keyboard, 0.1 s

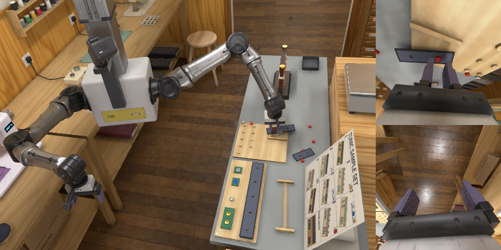R -504 1007 767, 0 100 0, -100 0 -1, 94. L 288 1182 1259, 8 97 24, -99 5 12, 23. Base. Camera 1243, -8 66 74, 99 12 0

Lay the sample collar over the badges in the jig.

L> f1
